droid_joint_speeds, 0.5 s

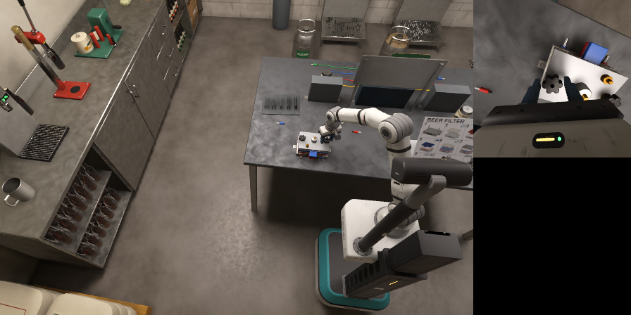R joints -35 31 101 0 47 12, 503 305 102, 0 0 -100, -39 92 0, 47. Torso joints 507. Base. Camera -507 605 1493, 52 12 -85, 13 -99 -6

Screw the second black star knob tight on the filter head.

[0.00, 0.00, 0.00, 0.00, 0.00, -2.02, 0.57, 0.000, 0.000, 0.000, 0.000]
